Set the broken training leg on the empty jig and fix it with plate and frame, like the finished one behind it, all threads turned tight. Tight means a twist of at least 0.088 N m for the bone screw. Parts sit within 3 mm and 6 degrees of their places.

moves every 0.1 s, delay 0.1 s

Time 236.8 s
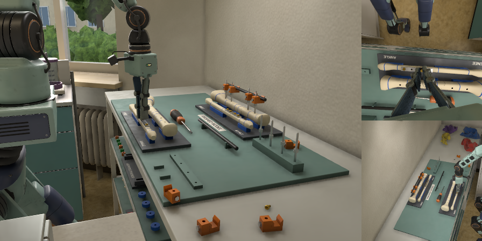C517 R471568491500600501438499579008e415432481

hold
hold
hold
R500500500500500500508
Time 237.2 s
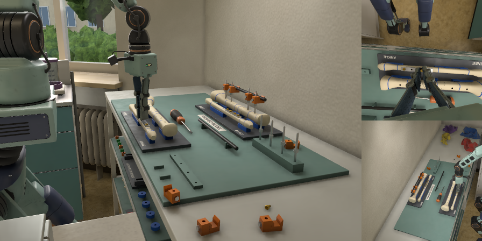C517 R471568491500600501439499579008e414432482

hold
hold
hold
R500500500500496500500
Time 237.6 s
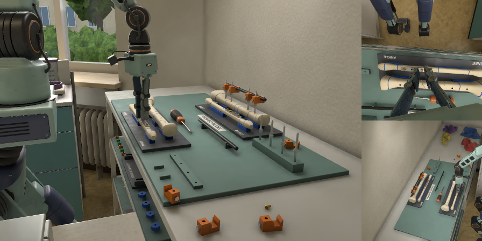C517 R471568491500600501439499579016e414432482

R500500500499479500500
R500500500499460500500
R499501500500451500500
R499501499500450500500
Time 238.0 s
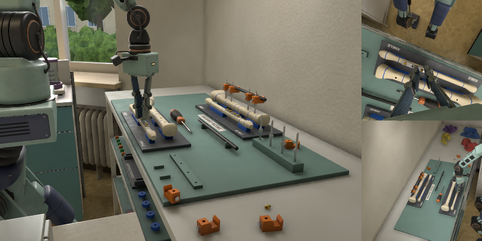C517 R472568491501600500412500548016e416431480

R499501499500450500500
R501500500500450500500
R500500500500451500500
R500499501500451500500
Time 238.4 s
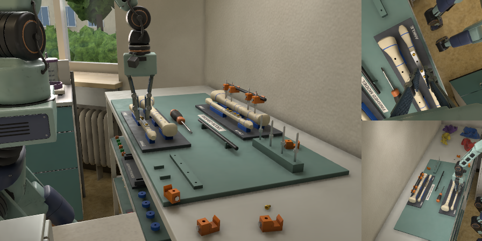C517 R471568490501600500403501474016e421428473

R500500500500451500500
R500500500500454500500
R500501500500471500500
R500502500500490500492
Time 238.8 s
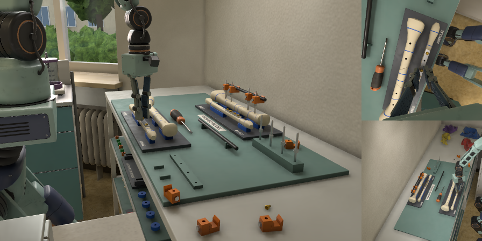C517 R471568491501600501442501418016e425427468

hold
hold
hold
R500500500500505500500
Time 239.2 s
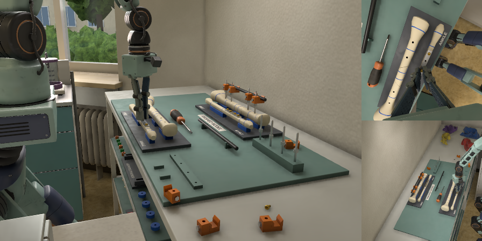C517 R471569491501600501446501416008e426427468

R500500500500525500497
R500500500500547500500
R500500500500558500500
R500500500500559500500e488505517
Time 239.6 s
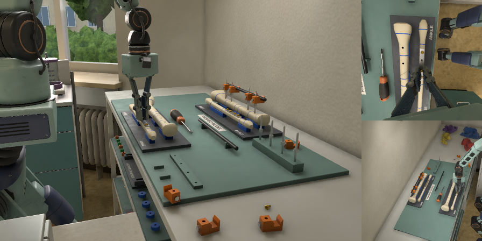C517 R471569491501600501413501450008e424427470

R500500499500559500500
R500501500500555500508
R500501500500534500500
hold
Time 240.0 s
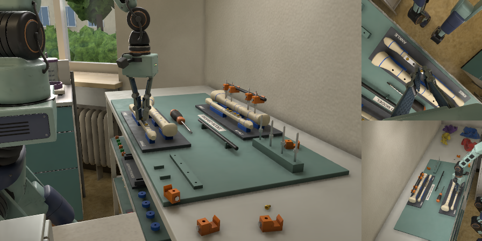C517 R471569491500600501405500530014e419429477

hold
R500500499500496500500
R500499499500475500500
R500499500500453500500
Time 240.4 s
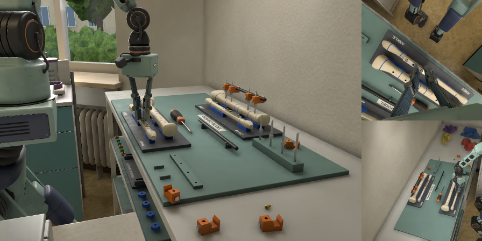C517 R471569491500600501404500528016e419430477

R500499501500442500500
R500500500500442500500
R501500500500441500500
R500501500500445500492
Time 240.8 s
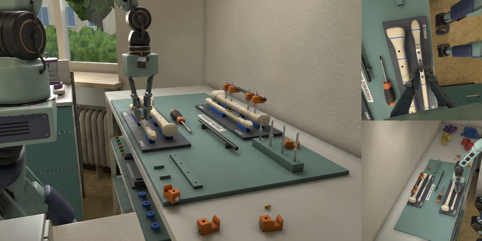C517 R471569491500600501416501446016e423427471

R500500500500465500500
R500500500500488500500
hold
R500500500500505500500
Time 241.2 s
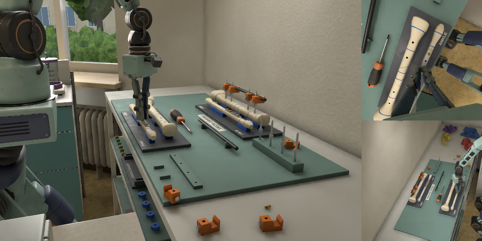C517 R471569491500600501446501416008e426427468

R500500500500525500500
R500500500500547500500
R500500500500557500500e487504515
R500500500500559500500
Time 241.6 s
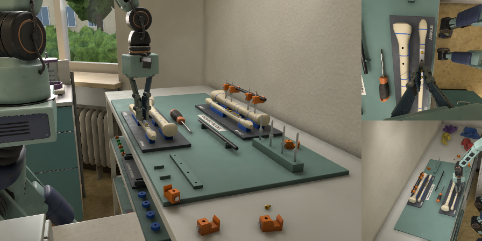C517 R471569491500600501413501450008e424427470

R500500500500560500500
R500500500500555500508
R500500500500534500500
R500500500500512500500
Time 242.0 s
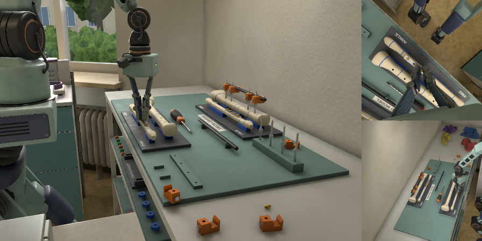C517 R471569491500600501405500530010e419429477

hold
R500500499500496500500
R500500499499475499500
R500499500500453499500
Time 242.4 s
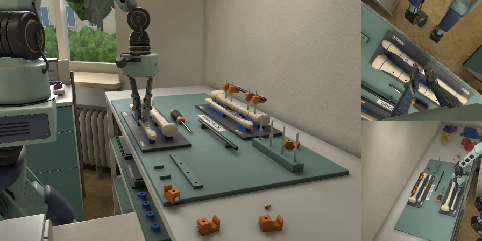C517 R471569491500600501404500528016e419430477

R500499501500443500500
R500500500500441500500
R500500500500440500500
R500500500499445500491
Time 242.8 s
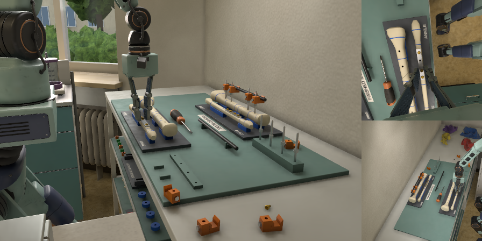C517 R471569491501600501416501446016e423427471

R501500500500466500500
R500501500500488500500
hold
R499500500500505500500
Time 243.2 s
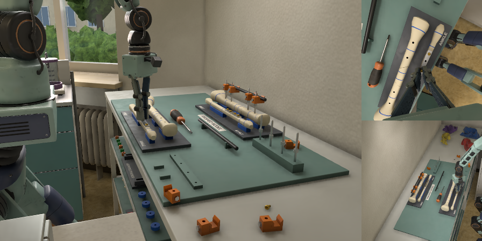C517 R471569491501600501446501416008e426427468

R500501500500526501500
R500501500500547501500
R500501500500557500500e488505515
R500501500500560500500
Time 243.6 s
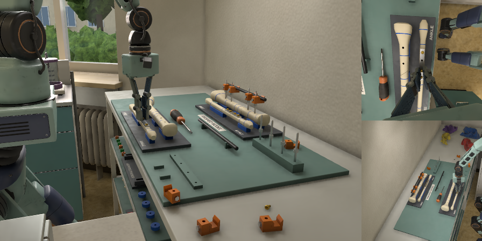C517 R471569491500600501413500450008e425427470

R500501500500560500500
R500501500500556500508
R500501500500534500500
hold
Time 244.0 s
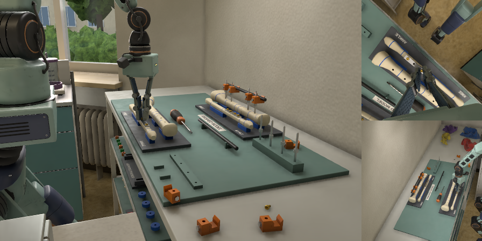C517 R471569491500600501405500530011e419429477

R500500500500502499500
R500500500500496499500
R500500500499475500500
R501500500499453500500
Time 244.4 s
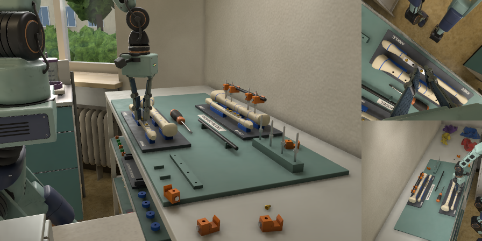C517 R471569491501600501404501528016e418430477

R501499500500442500500
R500499499500442500500
R500500500500441500500
R499501500500445500492
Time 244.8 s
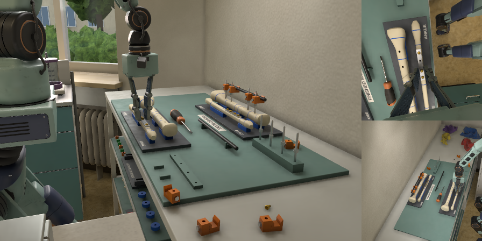C517 R471569490501600500416501446016e423427471

R500501501500466500500
R500500500500488500500
hold
R500500500500505501497
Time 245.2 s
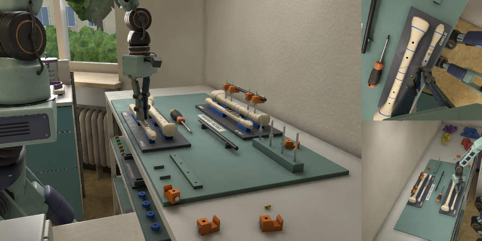C517 R471569491501600501446501416008e426427468

R500500500500526501500
R500500500500547500500e490503513
R499500500500556500500
R499500500500558500500
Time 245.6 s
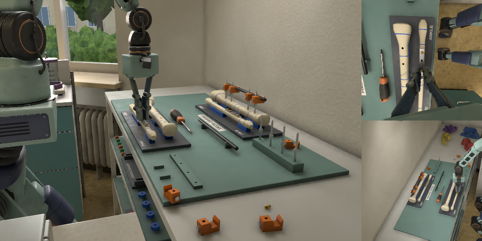C517 R471569491500600501413501451008e424427471

R500501500500559500500
R500500500500555500500
R500500500500533500500
R500500500500513500500
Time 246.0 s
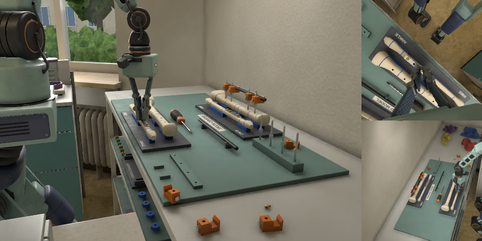C517 R471569491500600501405500530008e419429477

hold
hold
R500500500500499500508
hold
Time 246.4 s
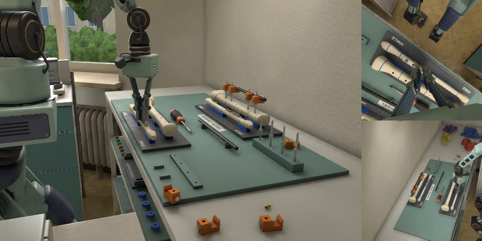C517 R471569491500600501406500535008e418430478

hold
hold
R501501499500496500500
R501500499500475500500
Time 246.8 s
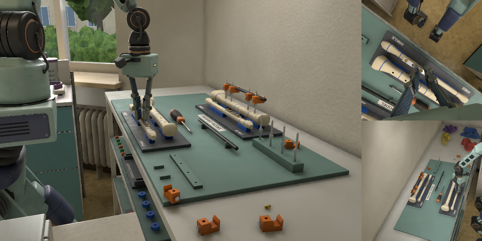C517 R471569491500600501406500534016e418430478

R500500500500453500500
R500500500500442500500
R500500500500441499500
R500500501500441499500
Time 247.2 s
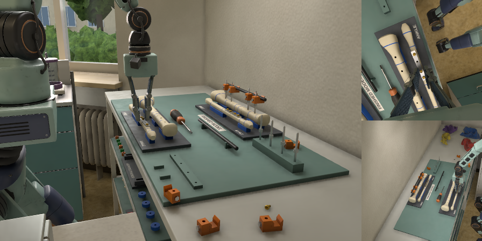C517 R471569490500600501406501466016e422428473

R500500500499445500492
R500500500500466500500
R500501500500488500500
hold
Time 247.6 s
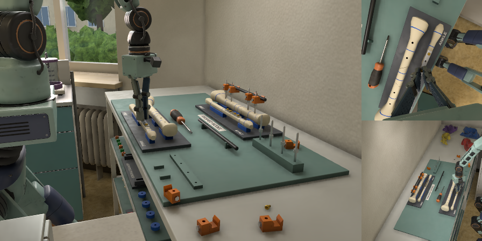C517 R471569491501600501445501416008e426427468

R500500500500505501500
R500501500500526501500
R500501500500547500500e490504513
R499500500500556500500
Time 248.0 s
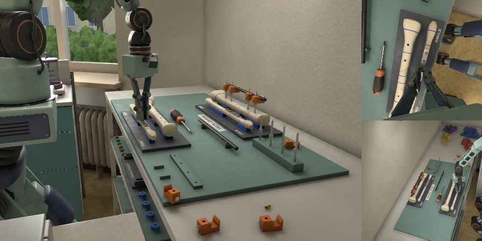C517 R471569491500600500426501433008e426427469

R499500500500559500500
R500501500500560500500
R500501500500556500508
R500500500500534500500
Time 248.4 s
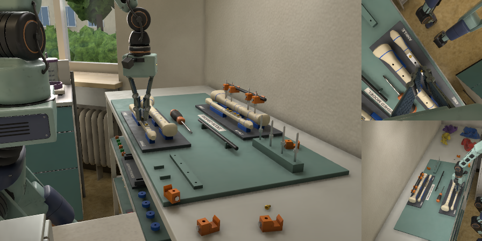C517 R471569491500600501401500515008e420429475

hold
R501501499500502499500
R500501500500496500500
R500501500500475500500
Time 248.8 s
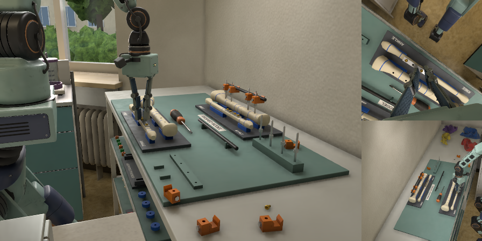C517 R471569491501600501406500534016e418430477

R500500500500452500500
R500500500500441500500
R501500500500441500500
R501500501500441500500
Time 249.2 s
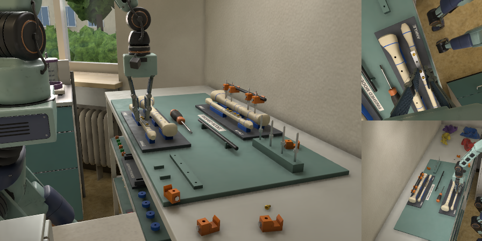C517 R471569491500600501406501466016e422428473

R500501500500444500491
R500501500500465500500
hold
hold
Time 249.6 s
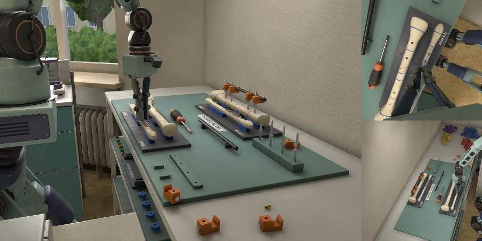C517 R472569491500600501445501416008e426427468

R499500500500504500500
R499500500500525500500
R500501500500547500500e490503514
R500501500500557500500
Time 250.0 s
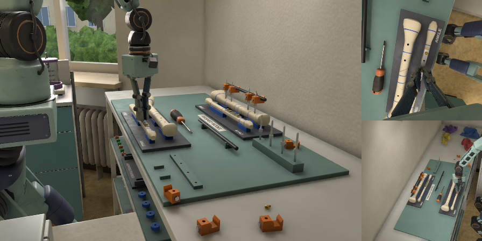C517 R471569491500600501426501433008e425427469

R500500500500559500500
R500500500500559500500
R500500500500556500508
R500500500500534500500
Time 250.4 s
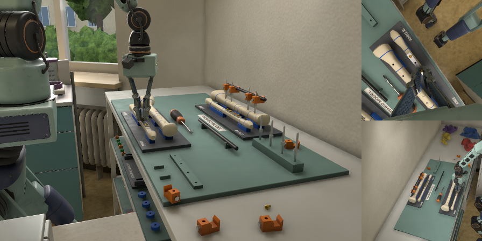C517 R471569491500600501401500515008e420429476

R500500500500512500500
hold
R500501500500495500500
R500501500500474500500
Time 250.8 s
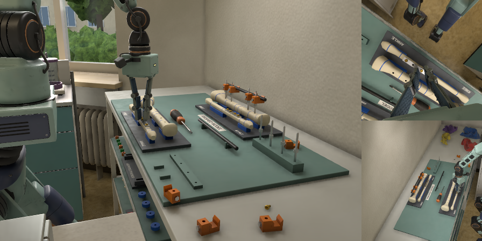C517 R471569491500600501406500534016e418430478

R500500500500453500500
R501500500500442500500
R501500500500441500500
R500500500500440500500
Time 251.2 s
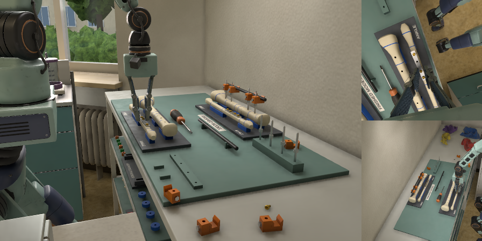C517 R471569491500600500406500466016e422428473

R500501500500445500492
R499501500500466500500
R499501500500488500500
hold
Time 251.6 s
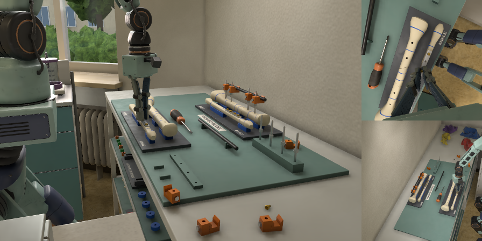C517 R471569491501600501445501417009e426427468

R500500500500505500500
R500500500500526500497
R500501500500547500500
R500501500500556500500e488505516
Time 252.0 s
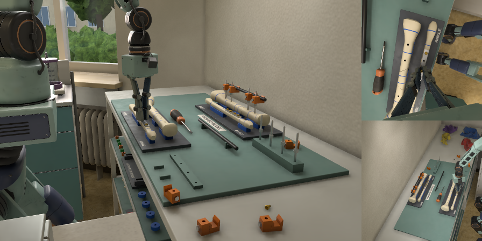C517 R471569491501600501426501433008e425427469

R500500500500559500500
R500501500500560500500
R500501500500556500508
R500500500500534500500
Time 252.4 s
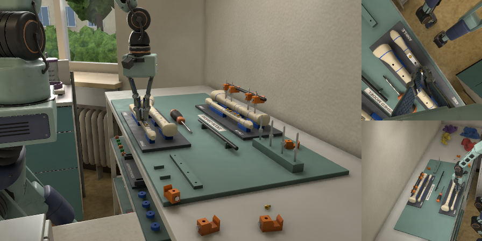C517 R471569491500600501401500515008e420429476

hold
hold
R500501500500496500500
R500501500500475500500
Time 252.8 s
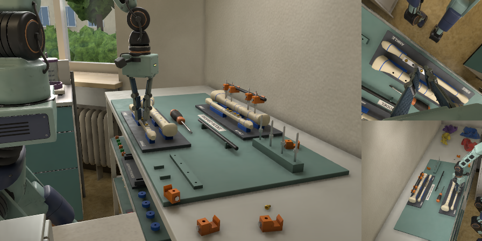C517 R471569491500600501406500534016e418430478

R500500500500453500500
R501500500500442500500
R500500500500440500500
R500500501500441500500
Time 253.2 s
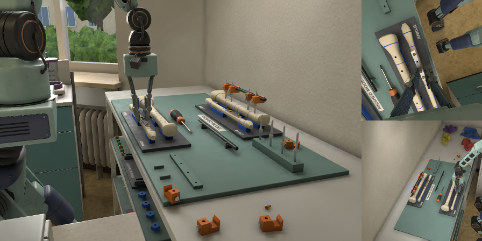C517 R471569490500600500406500466016e422428473

R500501500500445500492
R500501500500465500500
hold
R500500500500499500500
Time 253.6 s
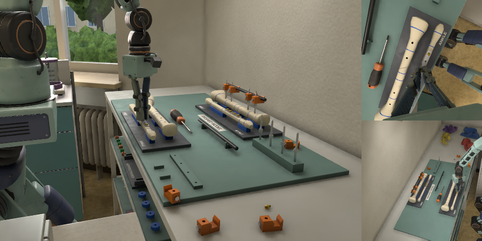C517 R471569491501600500445501416008e426427468

R499500500500504500500
R499500500500525500500
R500501500500547500500
R500501500500557500500e489504515
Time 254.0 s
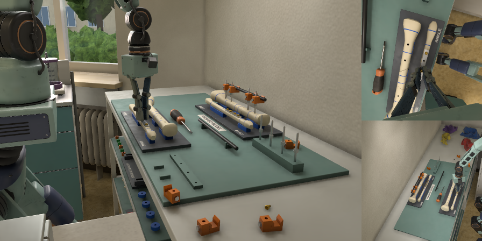C517 R471569491501600500426501433008e425427469

R500501500500560500500
R500501500500560500500
R500500500500554500508
R500500500500533500500
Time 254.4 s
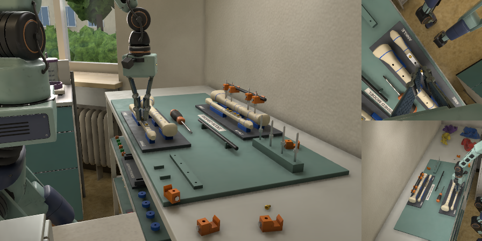C517 R471569491500600500401500515008e420429475

R500500500500512500500
R500501500
R500501500500495500500
R500501500500474500500
